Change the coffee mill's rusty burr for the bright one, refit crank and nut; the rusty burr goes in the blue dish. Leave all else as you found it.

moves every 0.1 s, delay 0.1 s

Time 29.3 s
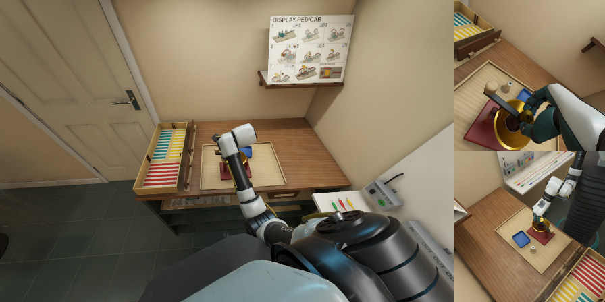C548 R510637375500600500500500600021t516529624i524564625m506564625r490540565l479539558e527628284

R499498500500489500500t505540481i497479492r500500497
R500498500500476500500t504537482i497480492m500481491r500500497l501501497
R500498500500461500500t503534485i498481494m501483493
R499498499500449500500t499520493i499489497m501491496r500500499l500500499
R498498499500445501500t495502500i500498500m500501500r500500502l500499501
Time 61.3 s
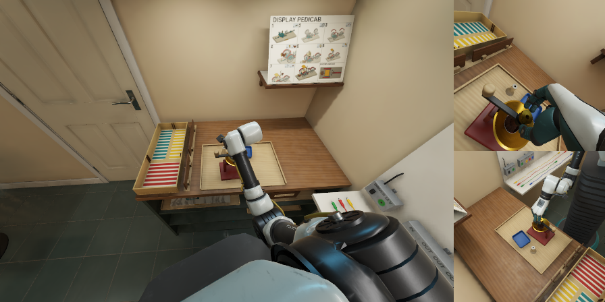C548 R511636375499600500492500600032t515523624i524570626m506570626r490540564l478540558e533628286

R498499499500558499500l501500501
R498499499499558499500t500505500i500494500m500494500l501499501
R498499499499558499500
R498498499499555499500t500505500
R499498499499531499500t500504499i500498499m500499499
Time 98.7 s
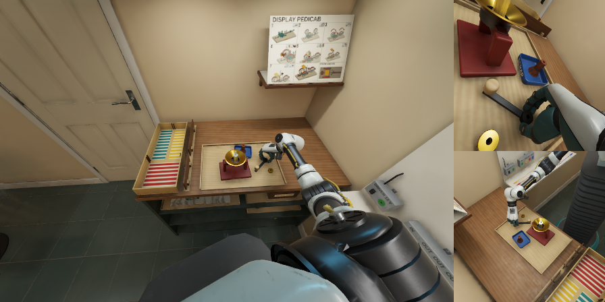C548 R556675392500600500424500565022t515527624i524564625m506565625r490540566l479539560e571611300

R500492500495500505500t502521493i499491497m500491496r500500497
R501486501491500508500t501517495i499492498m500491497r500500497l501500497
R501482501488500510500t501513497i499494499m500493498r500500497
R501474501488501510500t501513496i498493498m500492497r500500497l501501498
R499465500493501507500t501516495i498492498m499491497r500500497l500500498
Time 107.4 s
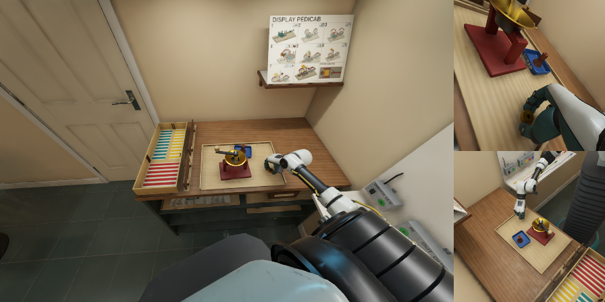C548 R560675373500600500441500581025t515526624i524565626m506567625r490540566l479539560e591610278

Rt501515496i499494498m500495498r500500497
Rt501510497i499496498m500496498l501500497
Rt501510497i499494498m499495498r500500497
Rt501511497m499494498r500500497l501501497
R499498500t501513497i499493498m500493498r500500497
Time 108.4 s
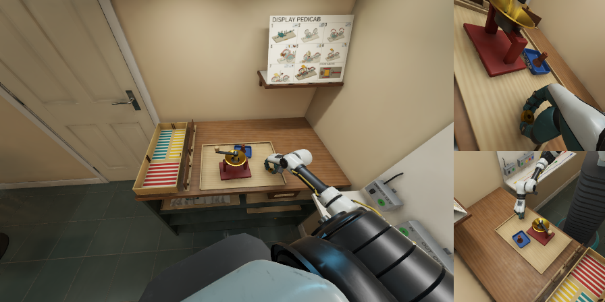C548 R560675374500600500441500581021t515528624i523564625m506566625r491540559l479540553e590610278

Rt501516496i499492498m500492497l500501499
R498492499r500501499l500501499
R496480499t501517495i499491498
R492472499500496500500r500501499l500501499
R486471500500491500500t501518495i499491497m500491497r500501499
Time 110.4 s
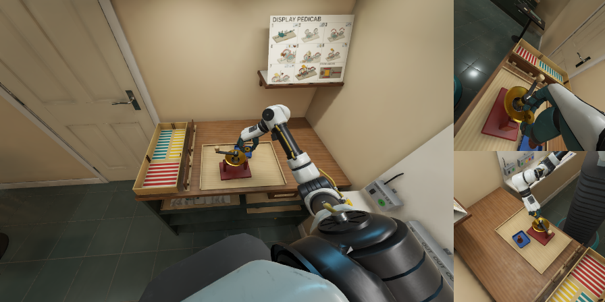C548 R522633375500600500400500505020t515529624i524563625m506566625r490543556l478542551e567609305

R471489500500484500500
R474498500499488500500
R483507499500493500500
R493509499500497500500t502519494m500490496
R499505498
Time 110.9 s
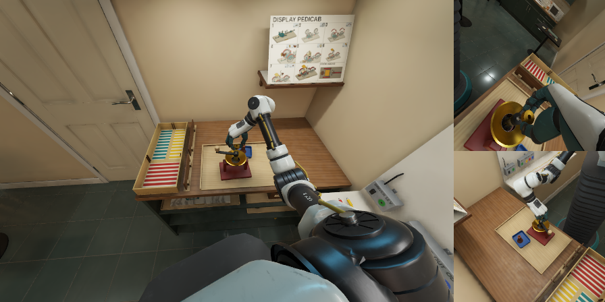C548 R510630376500600500402500482020t515529624i524563625m506566625r490543556l478542551e550609312

hold
hold
R499498499
hold
R499501497
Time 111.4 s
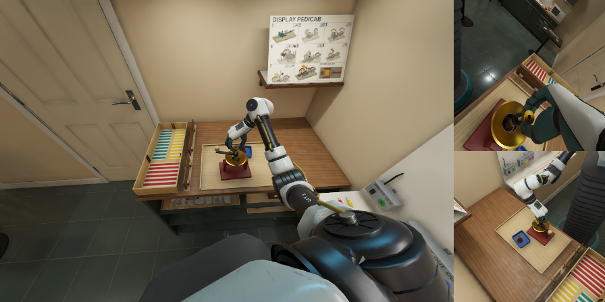C548 R510632376500600500402500481020t515529624i524563625m506566625r490543556l478542551e549610311

R500504494
R500507494
R500507496
hold
hold
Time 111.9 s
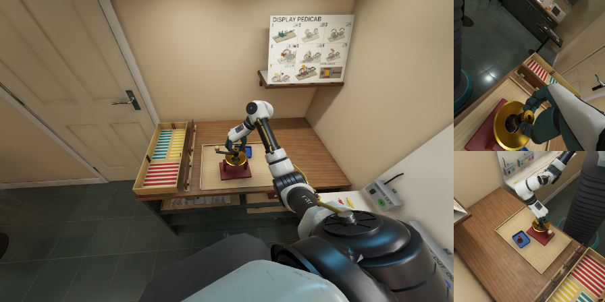C548 R510635375500600500402500481020t515529624i524563625m506566625r490543556l478542551e550611310

R499498499
hold
hold
R498499500501507500500
R498500501501517500500
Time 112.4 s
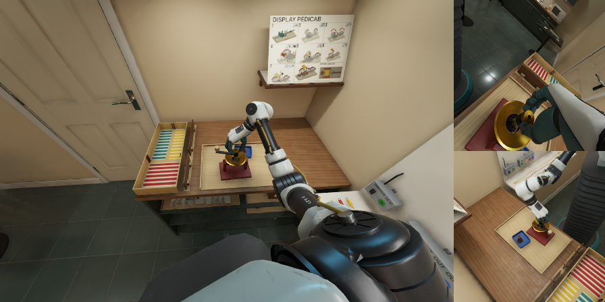C548 R510636375500600500402500482020t515529624i524563625m506565625r490543556l478542551e550611309

R498500501501534500500
R498500501500548500500
R498500501500556500500
R499500501501558500500
R499500501501558500500
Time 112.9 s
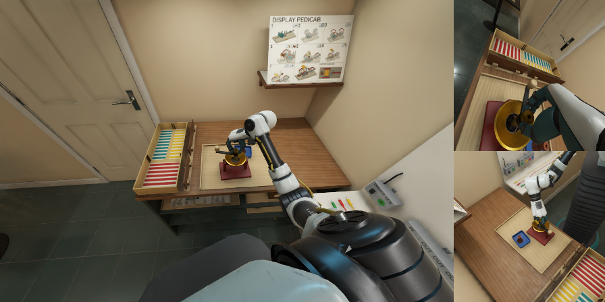C548 R510636375500600499412501548021t516528624i524563625m507565624r490543556l478542551e555618300

R499500501501557500500
R499500501500557500500
R500500500500557500500
R500500500500557499500
R500500500500558499500
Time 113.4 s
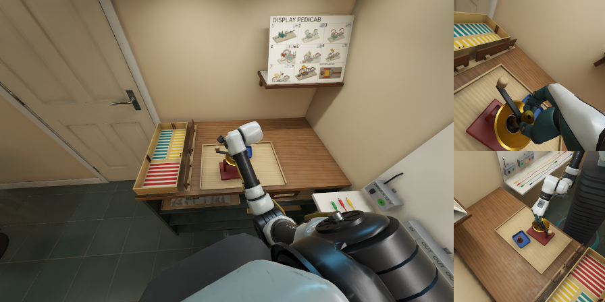C548 R510636376499600500489500599020t516528624i524563625m506565625r490543556l478542551e534628286

R500499499500559499500
R500500499500559499500t500517495i499493498m499493497
R500500498500559499500t500507498i500497499m500497499
R500500498500557499500t500499500i500501500m500501500
R500499498t501497500i500503500m500502500
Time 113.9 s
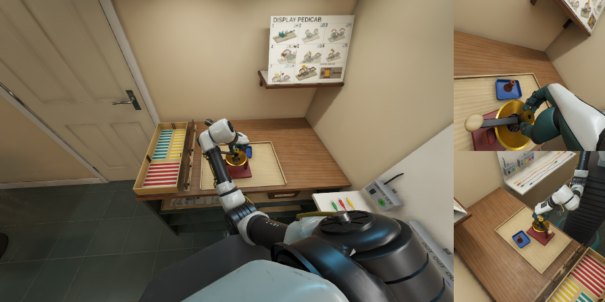C548 R510636376499600501577500564022t515528624i524563625m506566625r490543556l478542551e512622288

R499499498499504499500t501496500i499504500m500503500
R500499497499474500500
R500498498500454500500t500498500
R500498498501445500500i500502500r500498503l500499501
R499498499501442500500r500498506l501498505
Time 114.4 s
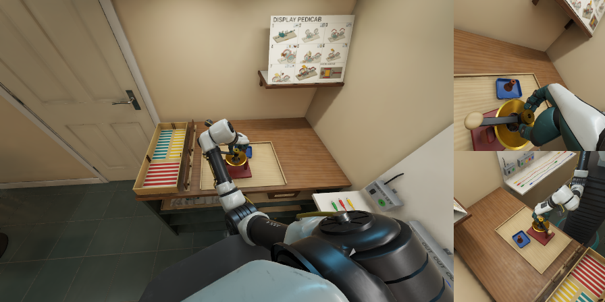C548 R510636375500600500562500579029t516524624i523568625m506569625r490543556l478542551e512622288

R500498499500442500500t499500500i500502500r500499504l500498504
R500498500500441500500m500501500r500501505l501499506
R499498500501443500500r500500505l500499504
R499498499501443500500l501499504
R499498498500444500500r500499503l500500502
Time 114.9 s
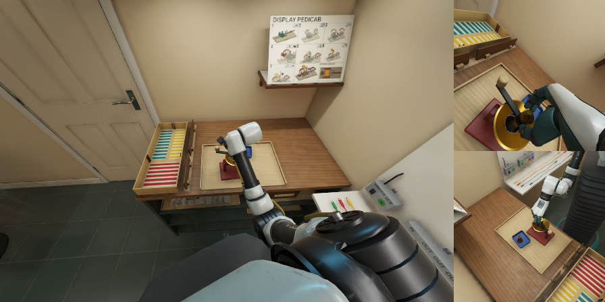C548 R510636376501600501469500595031t515524624i523570625m506570625r490541564l479539558e533628286

R499498498499444501500
R499498499499444501500
R500498499499443501500
R500498500499442500500t500504500i500496500m500496500
R500498500499442501500
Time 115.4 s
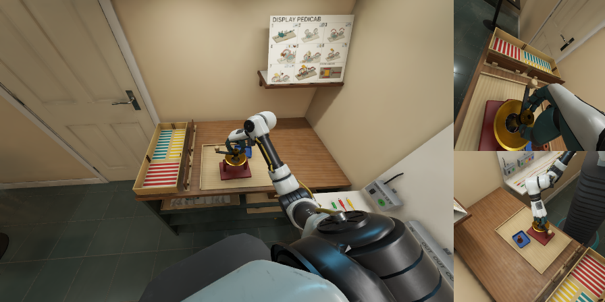C548 R510637375501600500404501529031t515524624i523570625m506570625r490540566l478539559e555619299

R499497500500461501500i500496500m500496500
R498497499500489501500t499500500i500501500m500501500
R499498498500521500500t500506499i500499500m500499500r500500499
R500498497500543500500t501513497i500496499m500496499r500500497l501500497
R500498497500555500500t502518495i499493498m500493497
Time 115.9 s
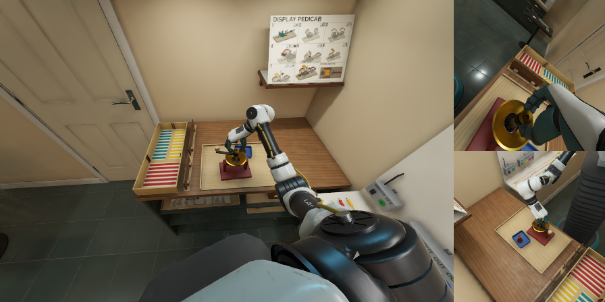C548 R510637375500600500400500505026t514525624i523566625m506566625r490540565l479539559e552613306

R498498498500558500500t503518495i499493498m500494498r500500497
R497498499500558500500t504518494i499492497m499493497r500500497l500500498
R497498499501557500500l500500498
R498498499501556500500t504519494i499491497m500492497r500500497l500501498
R498498500501557500500i499491498r500500497l501501498
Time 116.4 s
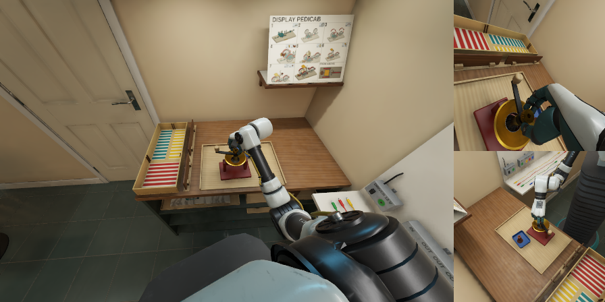C548 R510637375500600500446500584021t513529623i524564624m506564624r490540561l479539555e547625291

R498498500500557500500l500501498
R498498500500557499500t505520494r500501498l500501498
R498498500500558499500
R498498499500559499500
R498498500500559499500t503511498i499495499m499495499
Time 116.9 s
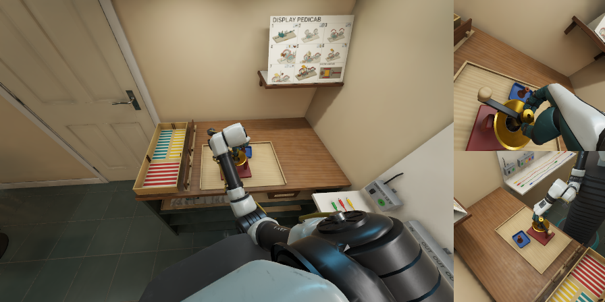C548 R510637376499600500539501592021t512529623i524564625m507565624r491541558l479541552e520626284

R498498500500559499500t500501500i500499500m500499500
R498498500500549499500t500498500i500502500m500502500r500499500
R498498499500529499500t501497500i500503500m501503500
hold
hold
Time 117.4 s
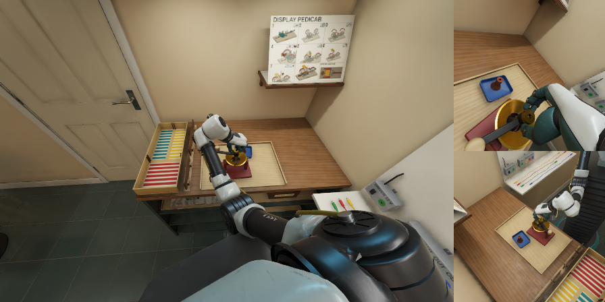C548 R510637375500600500591500542026t512526624i524567625m507568625r491540558l479541552e508618293

Rt500499500
Rm499500499
hold
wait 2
R500498498
hold
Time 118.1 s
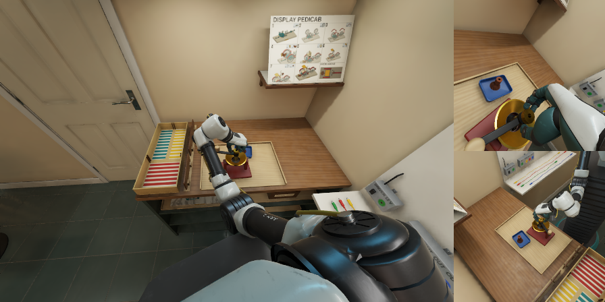C548 R510637375500600500591500542028t512525624i524568625m506569624r491540558l479541552e508618293

hold
hold
R500498499501492500500
R501498499501482500500
R501498498500466500500t501499500i500501500m500500501r500500503l500499502
R500498499500452500500m500501501l500499503
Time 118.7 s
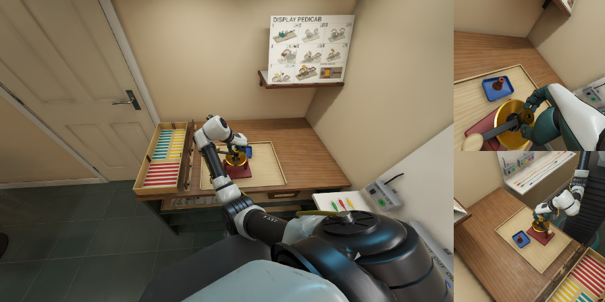C548 R510637375500600500586500551028t512525624i524568625m506569624r491540558l479541552e509619291

R500498499500444500500t502499500i500502500r500499503
R500498499501442500500r499501504
R500498499501441500500r499501504l500500502
R499499499500442500500
R499498499500443500500i499500500r500500502
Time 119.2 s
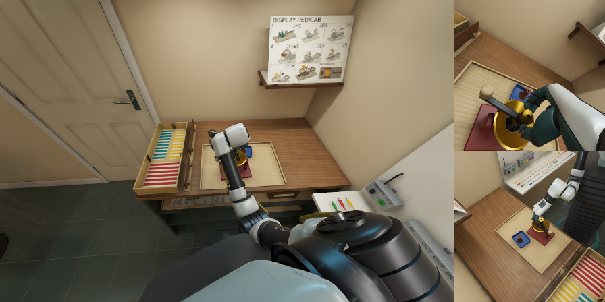C548 R511637376500600500513500599031t514524624i524570625m506569625r490540563l478540555e524627284

R499498499500444500500r500500502l500500502
R499498498500445500500
R499499498499444501500r500500501
R500498499499444501500
R500498500499444501500t501502500i500498500m500497500l501499501
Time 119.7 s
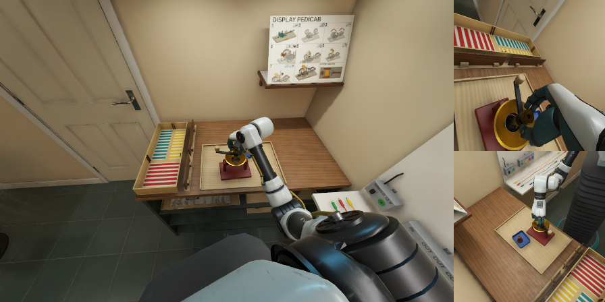C548 R510637375501600501426500567031t514524624i523570625m506569625r490541566l478540558e551623293

R500498500499443500500t501503500i500496500m500496500
R499498499499444500500
R499497499500466501500t500503500i500496500m500497500
R499497499500496501500t500499500i501500500m500500501
R501498498500527500500t500508498i500497499m500497499r500500498l500500499
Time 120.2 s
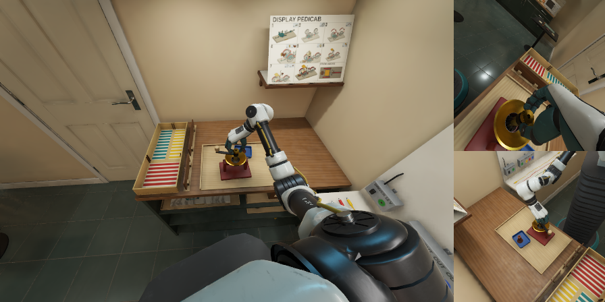C548 R510637375500600500401500486025t515526624i523566625m506565625r490540566l479539559e551612308

R501499498500546500500t501516496i499493498m500494497r500500497l500500497
R500499498500555500500t502520494i498491497m500491496
R499499499500558500500t503518495r500500497l501501497
R498498499501558500500t504518495i499490497m499490496r500500497
R498498499501557500500l501501498
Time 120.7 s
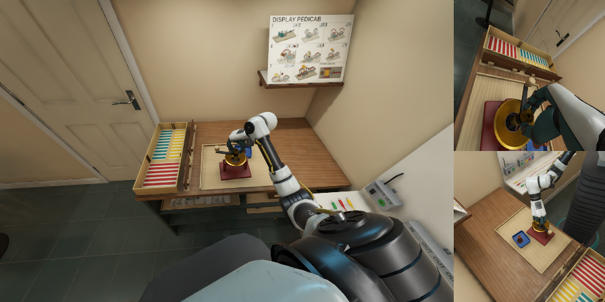C548 R510637375500600500415500553021t514529623i523565625m506565625r490540563l479539556e554620296

R498498499501556500500r500500497l500500498
R499498499500556500500m500491497l500500498
R499498499500557499500
R498498499500558499500r500501497l500501498
R498499499500559499500
